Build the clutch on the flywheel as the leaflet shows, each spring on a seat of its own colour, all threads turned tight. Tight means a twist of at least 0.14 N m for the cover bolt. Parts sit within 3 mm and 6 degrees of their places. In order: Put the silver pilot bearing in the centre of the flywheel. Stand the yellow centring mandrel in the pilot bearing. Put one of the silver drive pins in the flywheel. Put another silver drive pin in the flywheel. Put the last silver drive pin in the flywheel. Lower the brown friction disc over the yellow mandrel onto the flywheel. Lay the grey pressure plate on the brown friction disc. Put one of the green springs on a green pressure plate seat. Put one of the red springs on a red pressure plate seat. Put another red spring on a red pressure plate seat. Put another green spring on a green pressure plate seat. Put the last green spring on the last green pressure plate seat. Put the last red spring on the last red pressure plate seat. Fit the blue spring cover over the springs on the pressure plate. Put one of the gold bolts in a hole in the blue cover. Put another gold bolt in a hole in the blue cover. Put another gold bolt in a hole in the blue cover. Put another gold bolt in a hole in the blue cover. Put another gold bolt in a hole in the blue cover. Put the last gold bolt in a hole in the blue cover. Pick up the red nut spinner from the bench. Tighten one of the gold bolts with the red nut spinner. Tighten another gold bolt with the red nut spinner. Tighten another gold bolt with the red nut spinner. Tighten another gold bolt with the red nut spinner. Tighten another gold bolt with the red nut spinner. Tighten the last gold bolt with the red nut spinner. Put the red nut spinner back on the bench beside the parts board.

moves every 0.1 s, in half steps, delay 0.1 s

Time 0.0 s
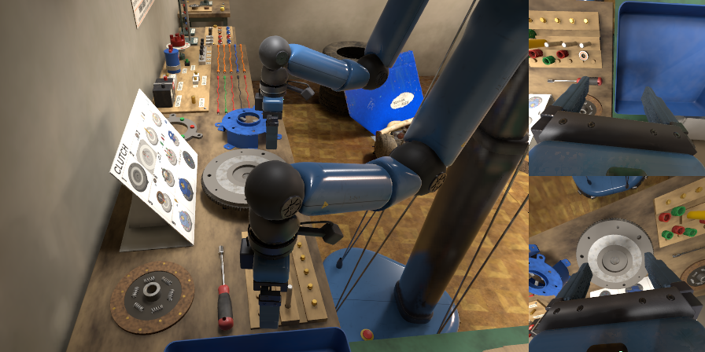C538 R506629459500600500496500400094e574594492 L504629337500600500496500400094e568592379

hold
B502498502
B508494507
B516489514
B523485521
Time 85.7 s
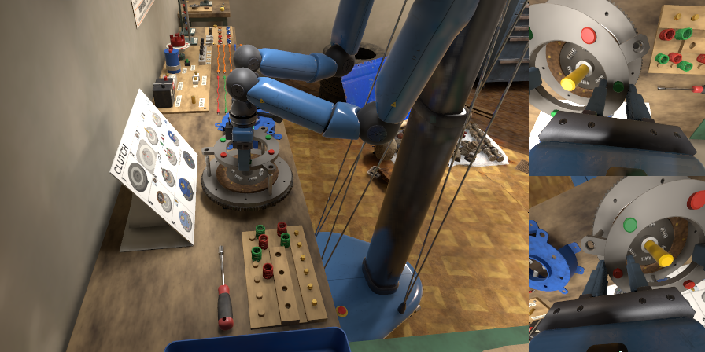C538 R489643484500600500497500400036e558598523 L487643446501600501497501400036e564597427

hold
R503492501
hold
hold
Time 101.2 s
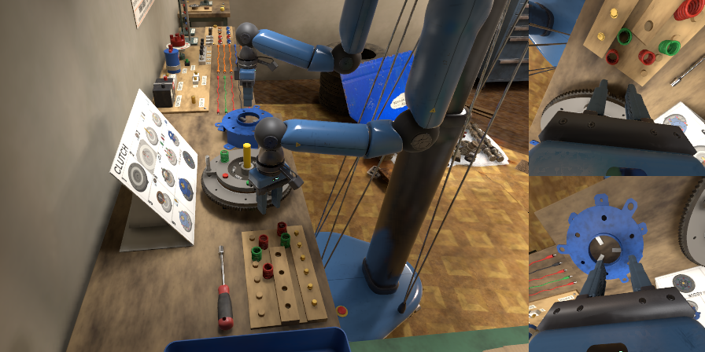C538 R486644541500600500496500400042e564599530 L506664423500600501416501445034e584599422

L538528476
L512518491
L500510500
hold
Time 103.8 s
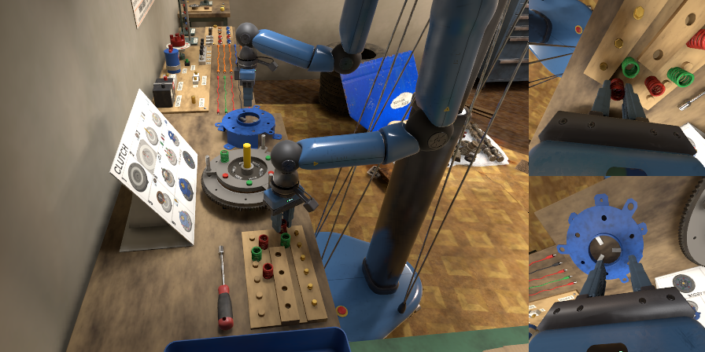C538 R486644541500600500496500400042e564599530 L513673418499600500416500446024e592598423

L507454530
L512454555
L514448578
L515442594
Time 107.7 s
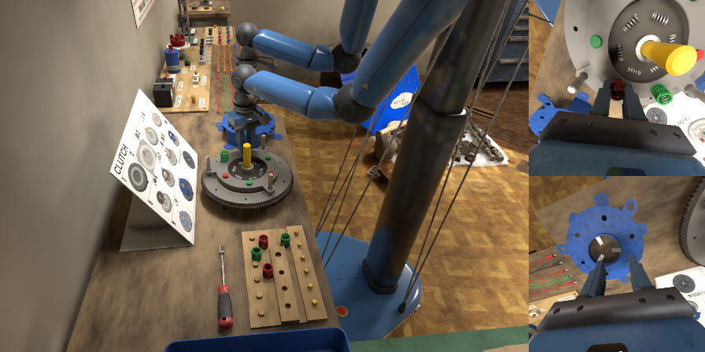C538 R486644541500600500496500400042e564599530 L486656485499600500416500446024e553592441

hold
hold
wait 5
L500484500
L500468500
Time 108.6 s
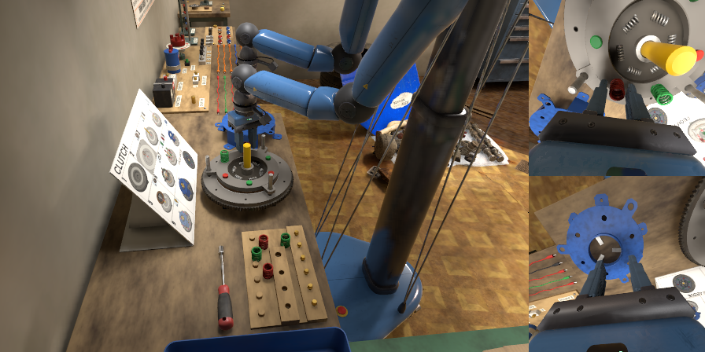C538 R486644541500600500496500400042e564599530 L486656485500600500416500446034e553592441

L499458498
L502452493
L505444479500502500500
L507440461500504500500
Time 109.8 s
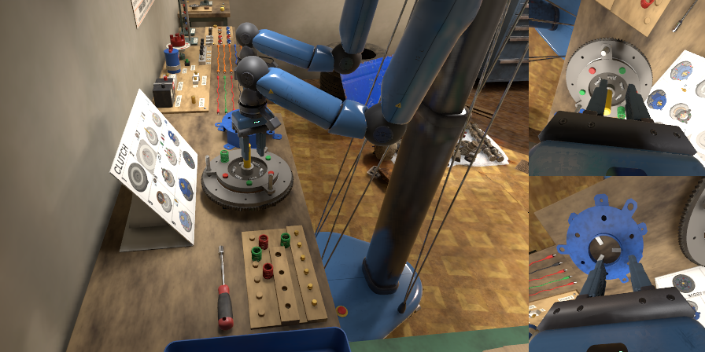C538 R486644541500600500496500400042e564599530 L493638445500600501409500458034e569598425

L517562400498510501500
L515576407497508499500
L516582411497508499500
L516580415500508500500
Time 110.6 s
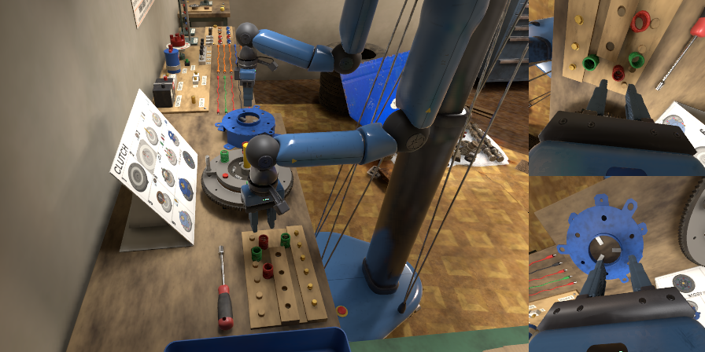C538 R486644541500600500496500400042e564599530 L500666408500600501405501469034e578599422

L501510497
hold
hold
hold
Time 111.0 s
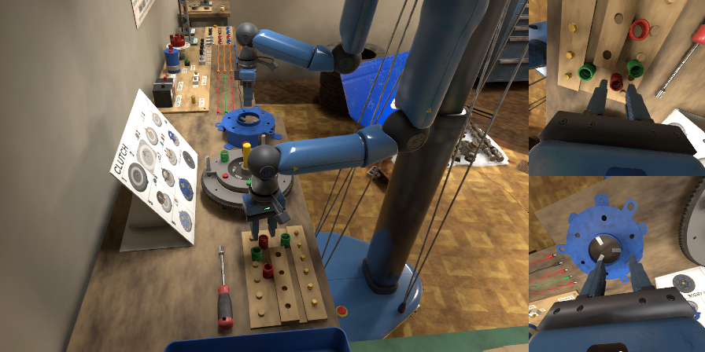C538 R486644541500600500496500400042e564599530 L501669407500600500405500470034e578599421

hold
L500514500
L501530502
L501534502
L503530501
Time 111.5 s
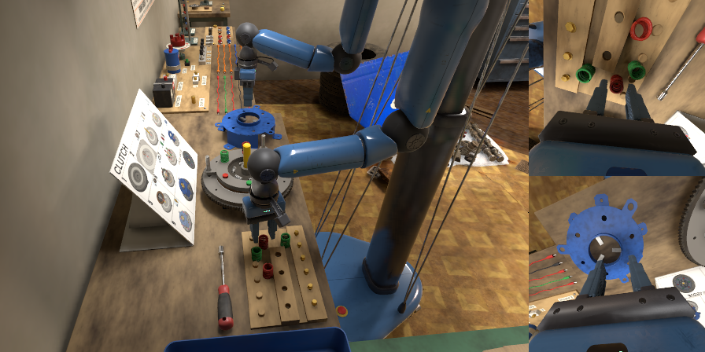C538 R486644541500600500496500400042e564599530 L501673407500600500405500469034e578599421

L503518501
hold
L500500500
L500500500500500500480
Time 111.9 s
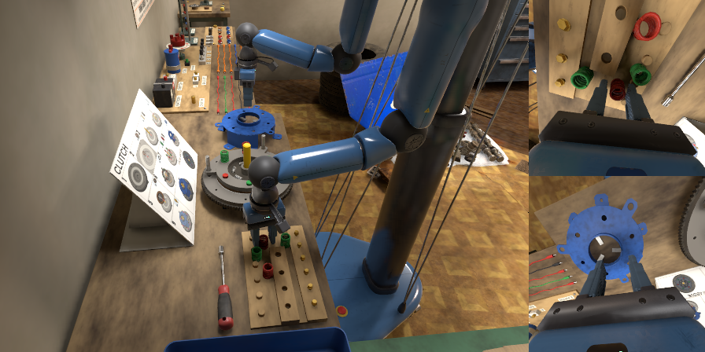C538 R486644541500600500496500400042e564599530 L501677407500600500405500469034e577599421

hold
hold
hold
hold
hold
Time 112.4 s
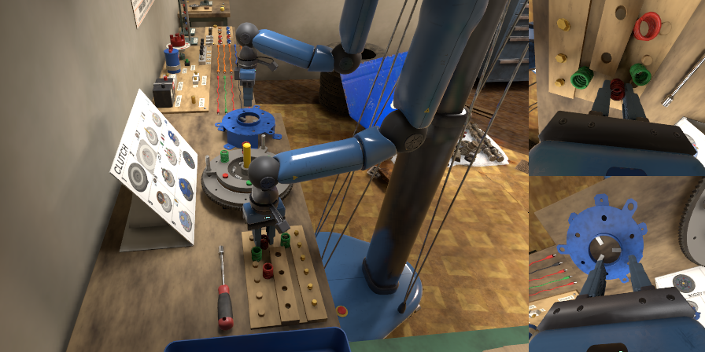C538 R486644541500600500496500400042e564599530 L501677407500600500405500469024e577599421

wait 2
L500482500
L500466500
L500458500
L498458505
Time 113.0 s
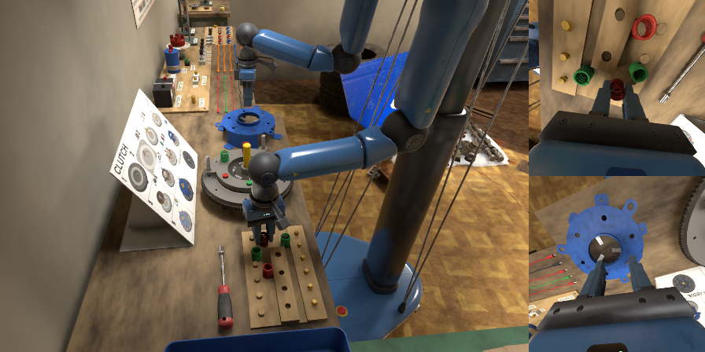C538 R486644541500600500496500400042e564599530 L501673407500600500405500469024e578599421

L485462529
L467466555
L452462577
L444458593
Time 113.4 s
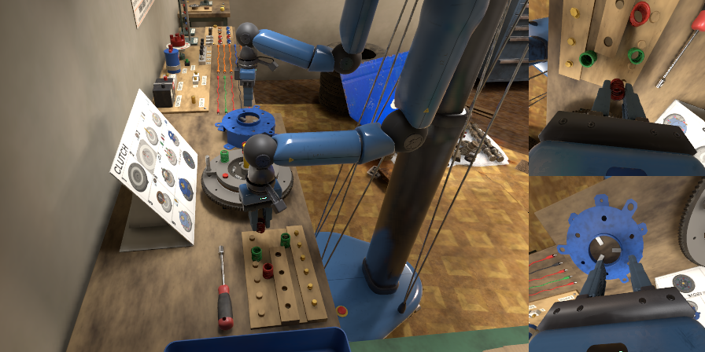C538 R486644541500600500496500400042e564599530 L497665413500600500405500469024e576599422

L443458600
L443460600
L443462600
L442468598
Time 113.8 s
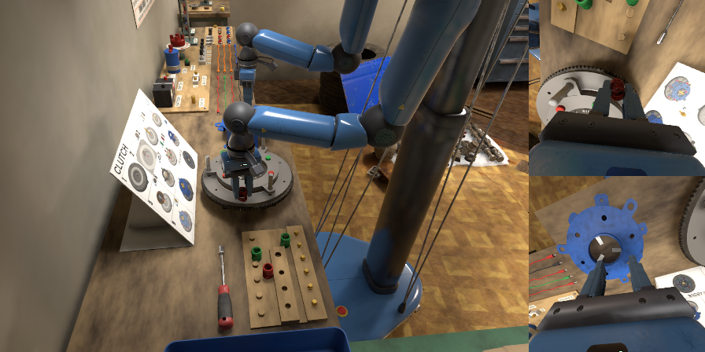C538 R486644541500600500496500400042e564599530 L484656434500600500405500469024e564597424

L450476584
L462486565
L479498535
L493508511
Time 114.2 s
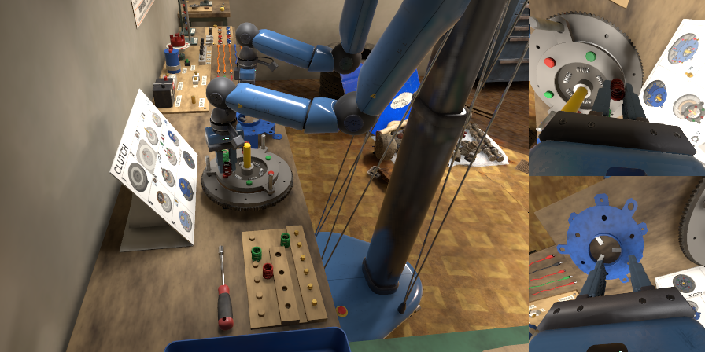C538 R486644541500600500496500400042e564599530 L473651453500600500405500469024e550593431

hold
L502502499
L500500500
hold
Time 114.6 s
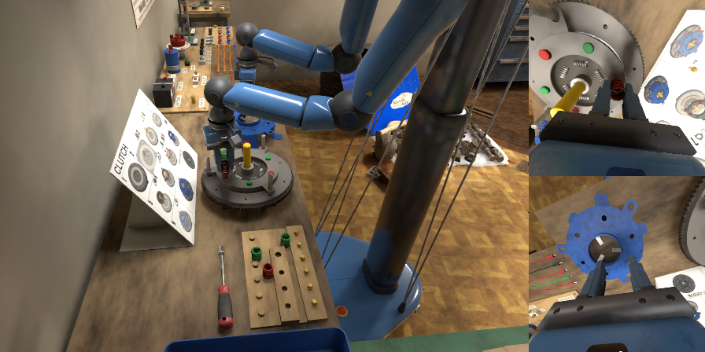C538 R486644541500600500496500400042e564599530 L473652454500600500405500469024e549592431

hold
hold
hold
hold
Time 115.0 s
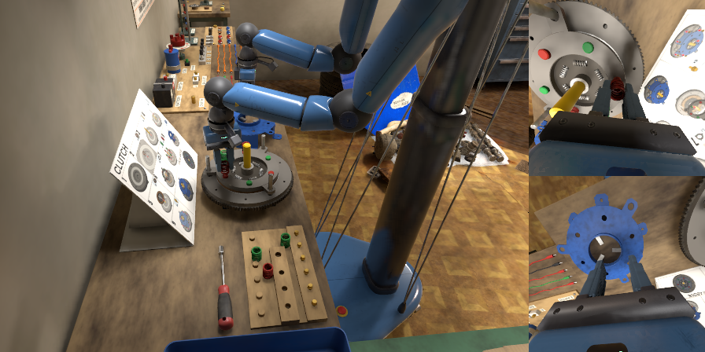C538 R486644541500600500496500400042e564599530 L472652454500600500405500469024e549592432

L502504499
L502508499
L500508500
L498508501
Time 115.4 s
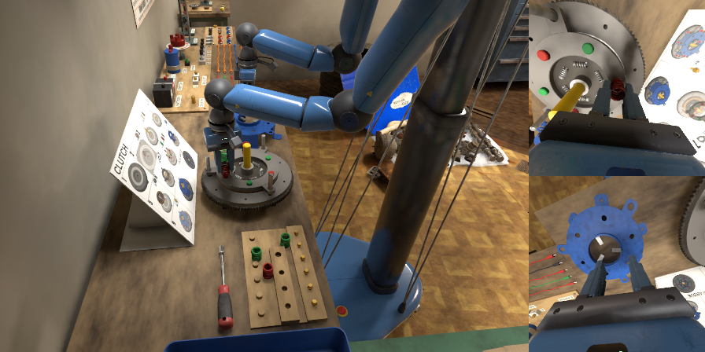C538 R486644541500600500496500400042e564599530 L473653454500600500405500469024e549592431

L500508500
L502508499
L502508499
L500508500
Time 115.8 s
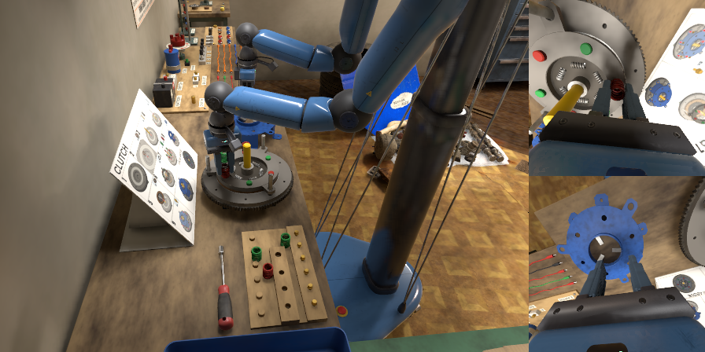C538 R486644541500600500496500400042e564599530 L473655454500600500405500469024e549592431

hold
hold
hold
L500500500500500500510
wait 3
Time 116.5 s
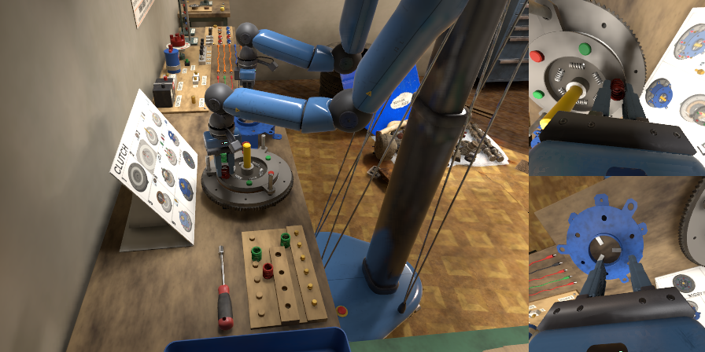C538 R486644541500600500496500400042e564599530 L472656454500600500405500469024e549592432

hold
hold
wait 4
L500486500
L502472499
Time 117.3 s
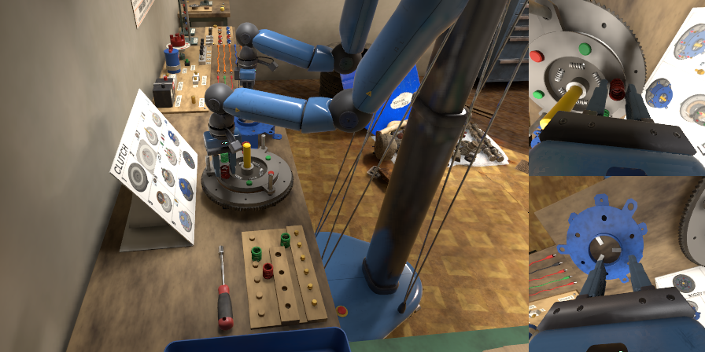C538 R486644541500600500496500400042e564599530 L472656454500600500405500469034e549592432

L503462497
L508462493
L523474475500498500500
L541492455500494500500
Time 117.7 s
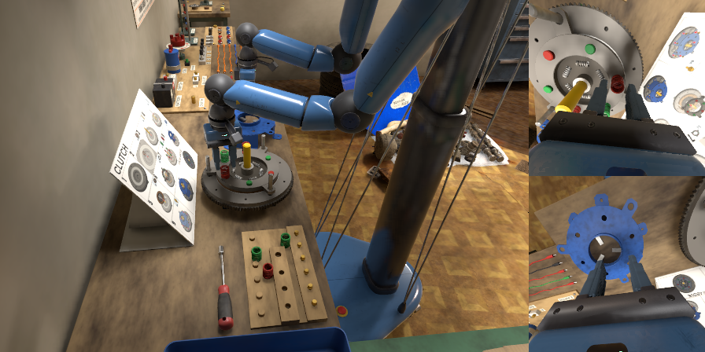C538 R486644541500600500496500400042e564599530 L473649453500600500405500469034e550593431

L560512436500492500500
L571526425500492500500
L574536422500492500500
L572540423500492500500
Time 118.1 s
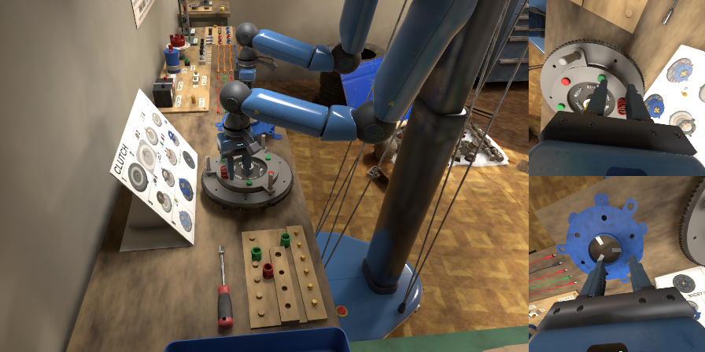C538 R486644541500600500496500400042e564599530 L483650443500600500406500465034e564597425

L572540423499492498500
L572540423497492499500
L570540423498492501500
L569540426498492501500
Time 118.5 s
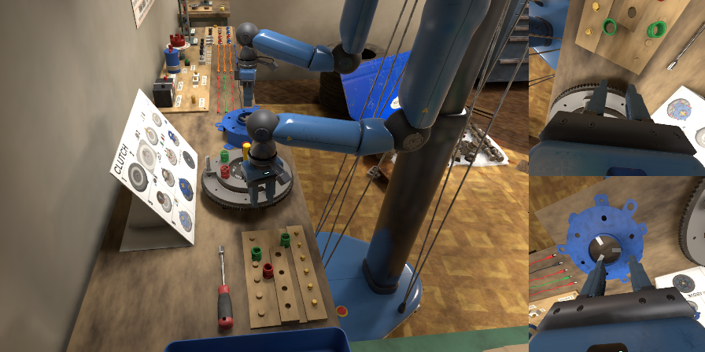C538 R486644541500600500496500400042e564599530 L501659423500600501409500459034e581599422

L558534438498492501500
L544528452500494500500
L524522472
L509518490
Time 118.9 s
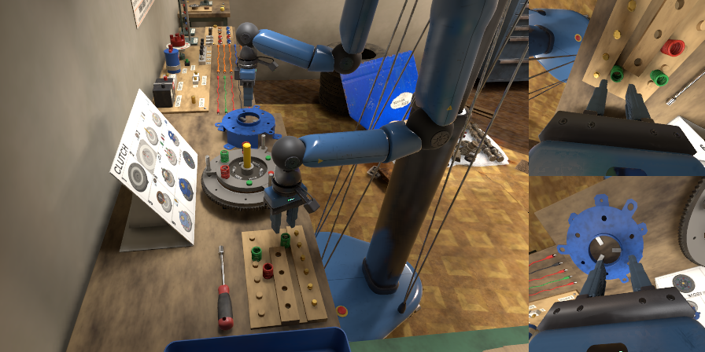C538 R486644541500600500496500400042e564599530 L513666411500600501411500454034e592598424

L499508498497500499500
L498502501
hold
hold
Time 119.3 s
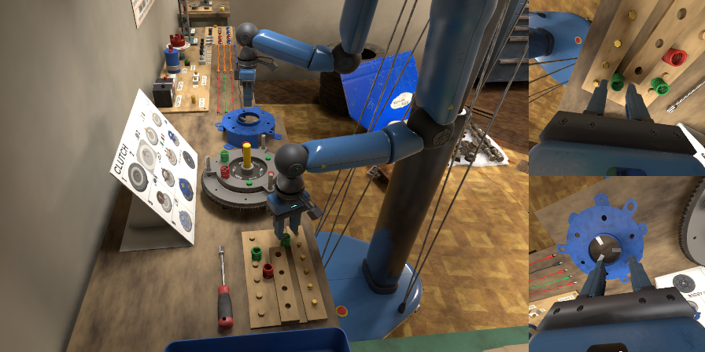C538 R486644541500600500496500400042e564599530 L515669408500600500411500454034e593598424

hold
L500514500
L500528500
L500534500
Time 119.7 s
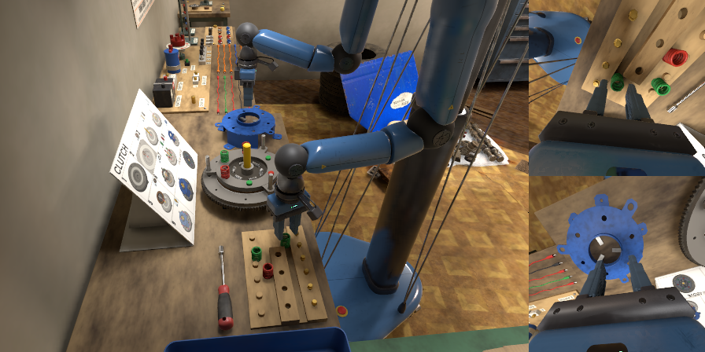C538 R486644541500600500496500400042e564599530 L515671408500600500411500454034e592598424

L500530500
L500518500
hold
hold
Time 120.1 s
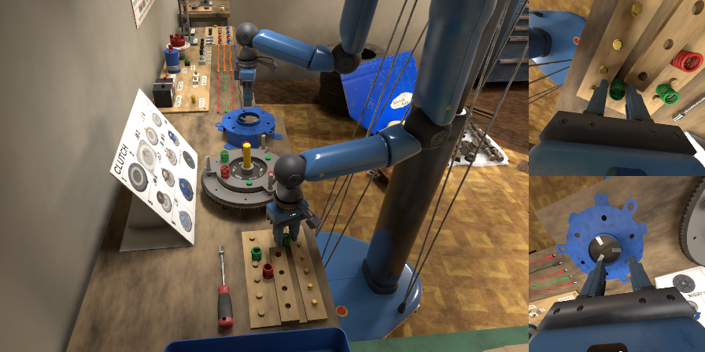C538 R486644541500600500496500400042e564599530 L515677408500600500411500453034e591598424

L500498500500500500480
hold
hold
hold
hold
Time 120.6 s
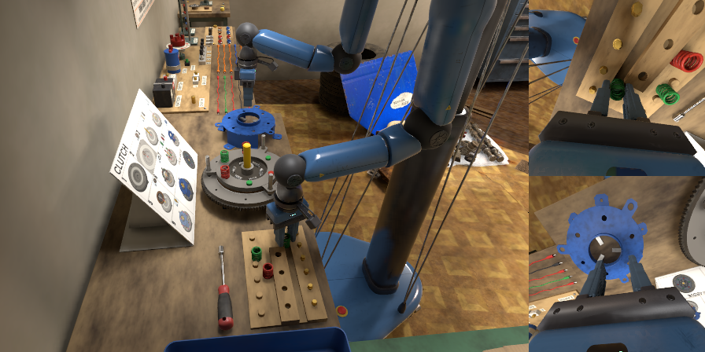C538 R486644541500600500496500400042e564599530 L515677408500600500411500454025e591598424

L500500500
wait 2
L500484500
L500470500
L501464502
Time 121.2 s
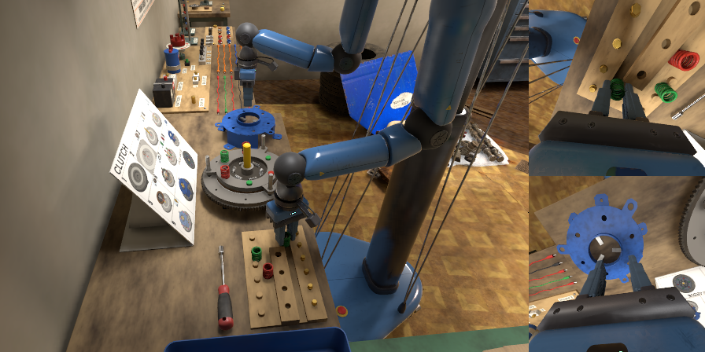C538 R486644541500600500496500400042e564599530 L515674408500600500411500453024e591598424

L503462508
L506464534
L509468567
L513464593
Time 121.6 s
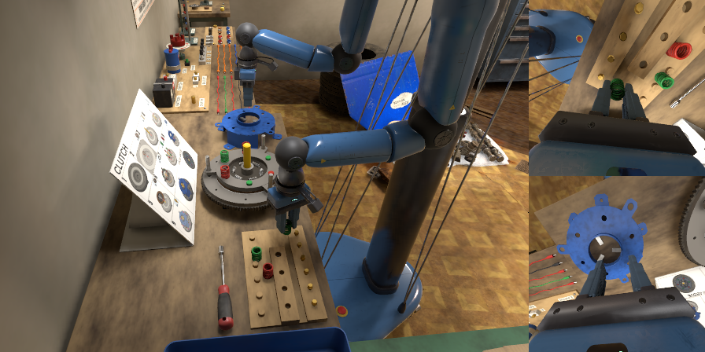C538 R486644541500600500496500400042e564599530 L516667414500600500412500453024e594598424

L513460610
L505458618
L495456619
L482456619
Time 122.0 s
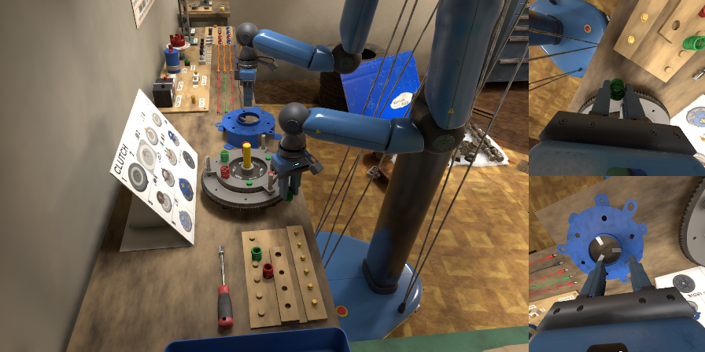C538 R486644541500600500496500400042e564599530 L518658438500600499411500454024e596598419

L473458618
L462470616
L454484613
L455494597
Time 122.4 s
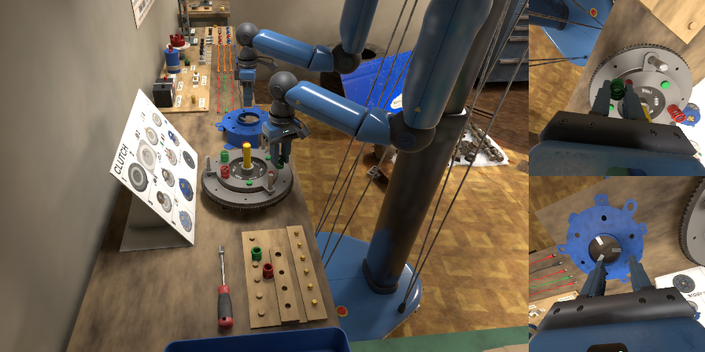C538 R486644541500600500496500400042e564599530 L511650463500600499411500454024e582599422

L462498576
L477506542
L492510514
L499508503
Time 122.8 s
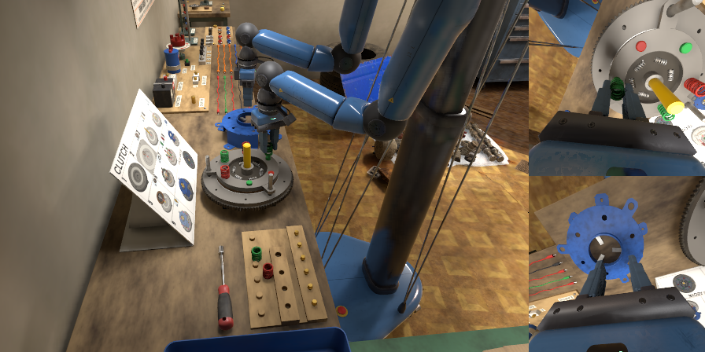C538 R486644541500600500496500400042e564599530 L504651477501600500411500453024e569598431

hold
hold
hold
hold
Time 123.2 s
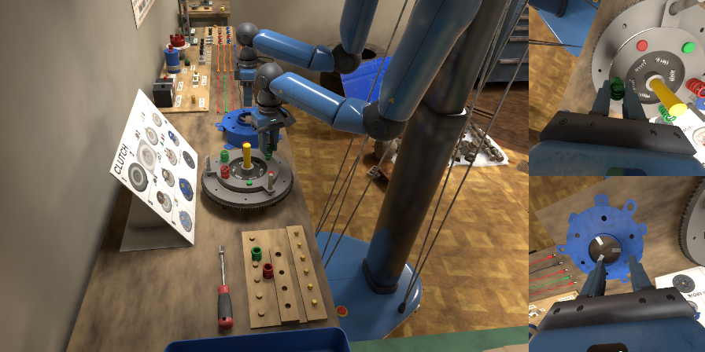C538 R486644541500600500496500400042e564599530 L504652477500600500411500453024e569598431

hold
hold
hold
L501502497
L500508500
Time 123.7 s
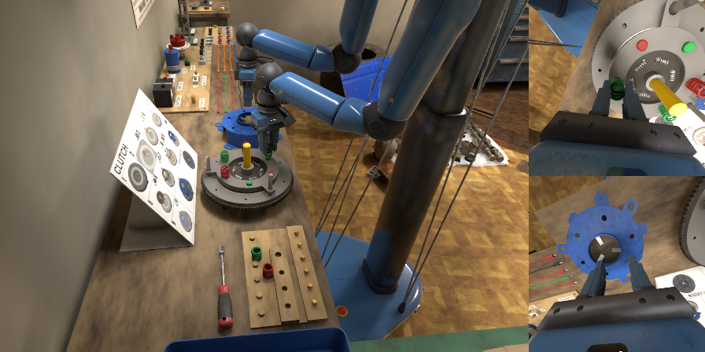C538 R486644541500600500496500400042e564599530 L504652477500600500411500453024e569598431

L500510500
L500508500
L500508500
L500508500
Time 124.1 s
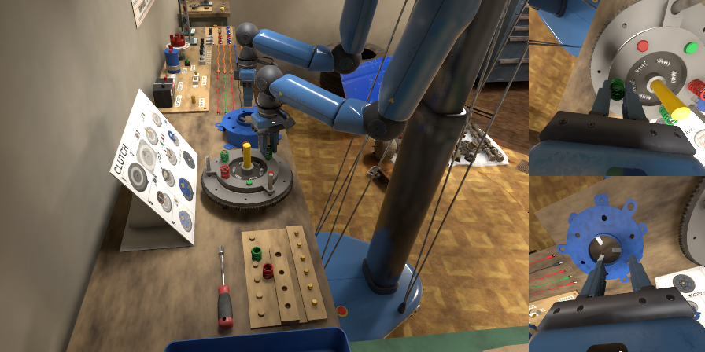C538 R486644541500600500496500400042e564599530 L504654477500600500411500453024e569598431

L500508500
L502510499
hold
hold
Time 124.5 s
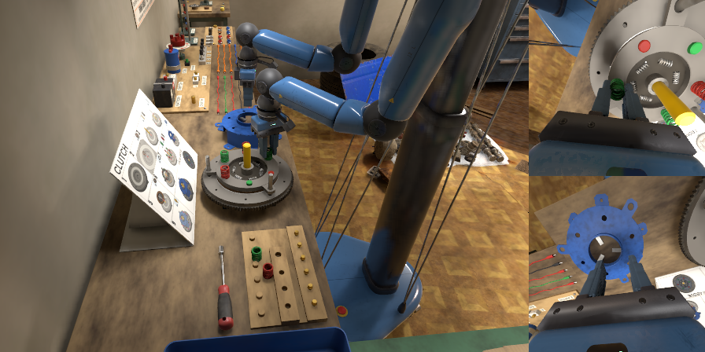C538 R486644541500600500496500400042e564599530 L504656477500600500411500453024e569598431

hold
L500500500500500500510
hold
L499498498
hold
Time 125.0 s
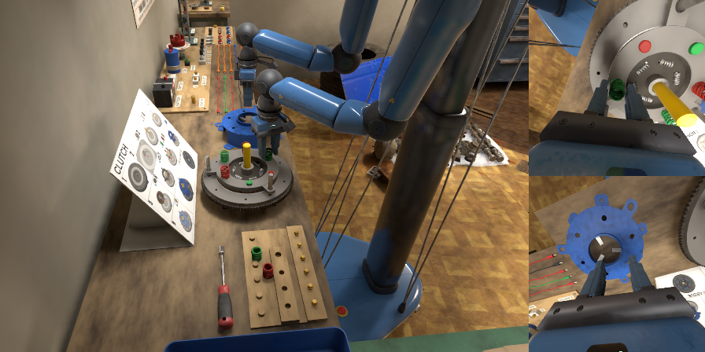C538 R486644541500600500496500400042e564599530 L504656477500600500411500453034e569598431

hold
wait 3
L501486502
L500472500
L501464497
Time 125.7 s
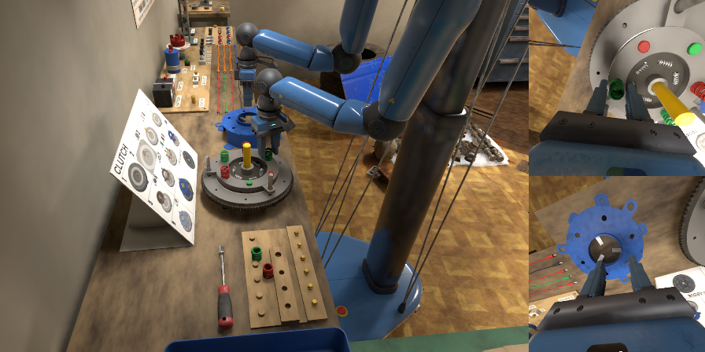C538 R486644541500600500496500400042e564599530 L504655477500600500411500453034e569598431

L500460489
L498458465
L494460436
L492476407
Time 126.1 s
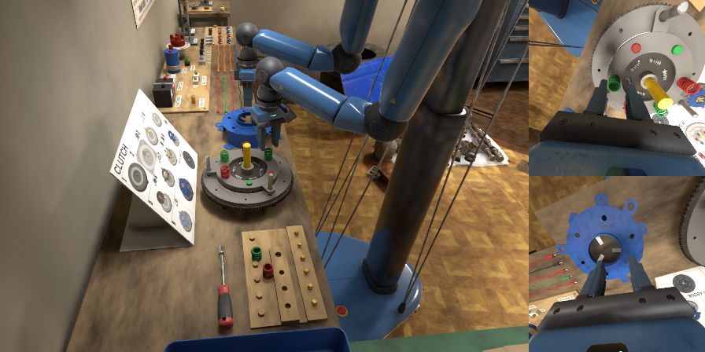C538 R486644541500600500496500400042e564599530 L504646473500600500411500453034e570598430

L490492385
L488502374
L488508374
L488520379
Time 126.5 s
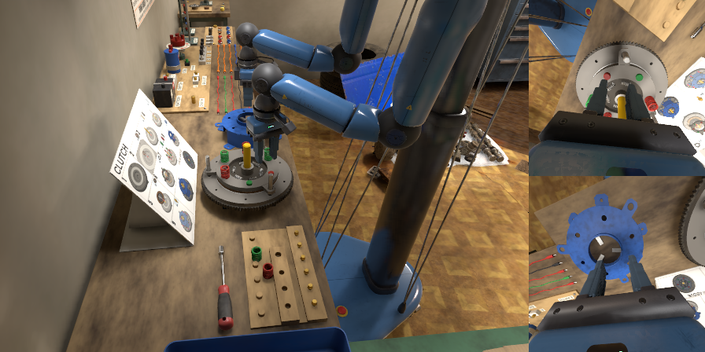C538 R486644541500600500496500400042e564599530 L501643450500600501412501453034e576599424

L487534383
L489552387
L489564389
L490568391
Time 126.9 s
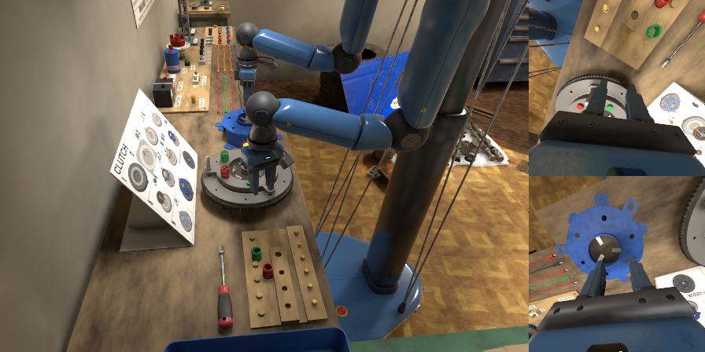C538 R486644541500600500496500400042e564599530 L499650424501600501412501453034e578599422

L489566395
L491558412
L492548431
L496534459
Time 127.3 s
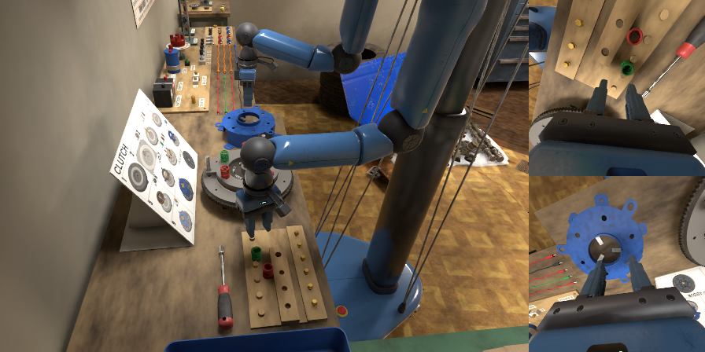C538 R486644541500600500496500400042e564599530 L497664402501600501412501453034e574599420

L497520486
L499510498
hold
hold
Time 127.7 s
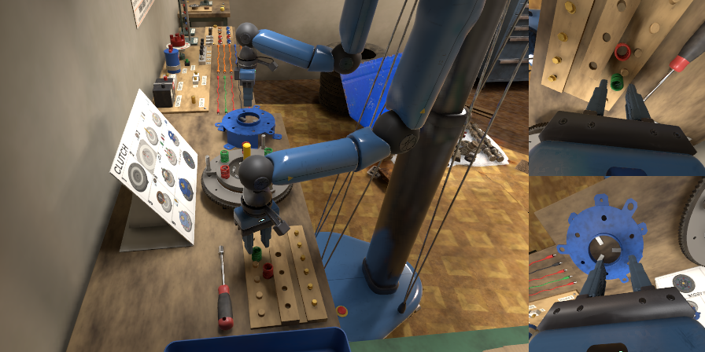C538 R486644541500600500496500400042e564599530 L497669396500600500411500454034e572598419

hold
hold
L500514500
L500530500
L500534500
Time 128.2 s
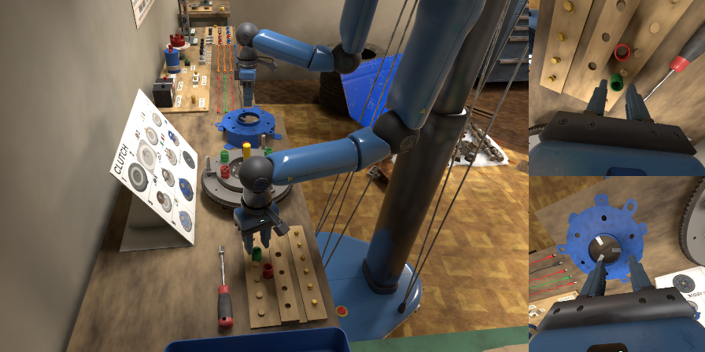C538 R486644541500600500496500400042e564599530 L497671396500600500411500453034e572598419

L500530500
L500518500
hold
hold
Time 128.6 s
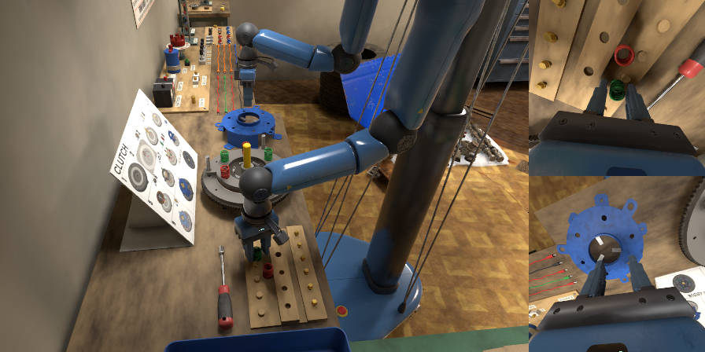C538 R486644541500600500496500400042e564599530 L497677396500600500411500453034e571598419

L501498502501500502480
hold
hold
hold
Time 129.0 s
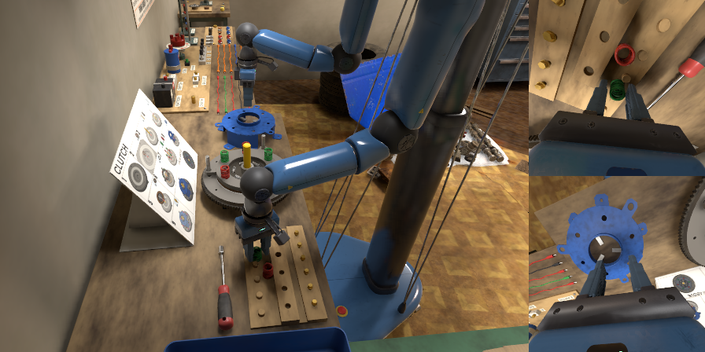C538 R486644541500600500496500400042e564599530 L497677397499600500411500453028e571598419

hold
hold
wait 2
L500488500
L500476500
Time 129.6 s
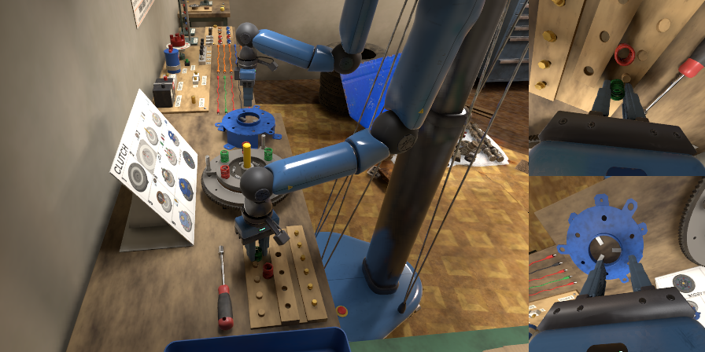C538 R486644541500600500496500400042e564599530 L497677397500600500411500453024e571598419

L500472500
L499472504
L498472529
L495470555
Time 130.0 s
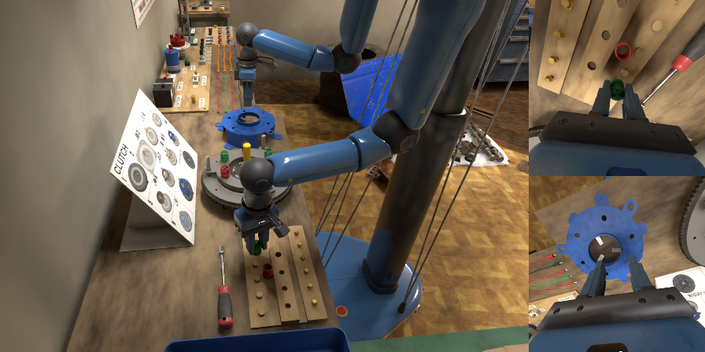C538 R486644541500600500496500400042e564599530 L496670398499600500412500453024e572598419

L491462580
L487454598
L487452605
L487452605
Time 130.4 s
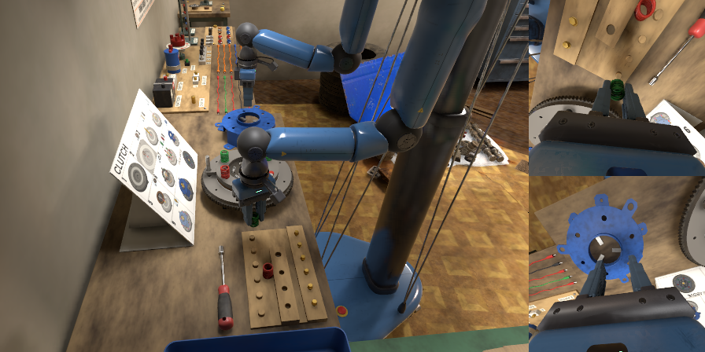C538 R486644541500600500496500400042e564599530 L494662416499600500411499453024e574599421

L487452605
L486456603
L488468590
L491482569
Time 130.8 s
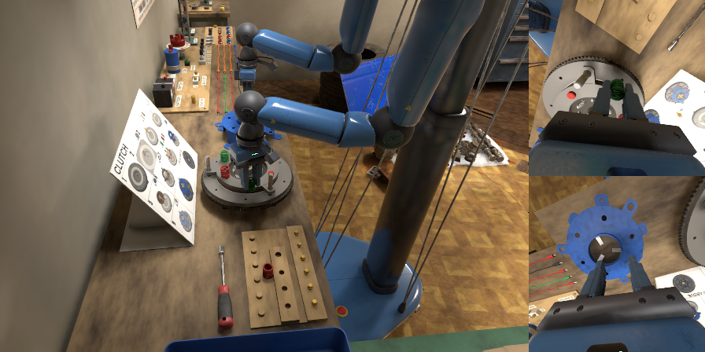C538 R486644541500600500496500400042e564599530 L491652439499600500411499454024e571598424

L495498540
L498510513
L499508503
hold
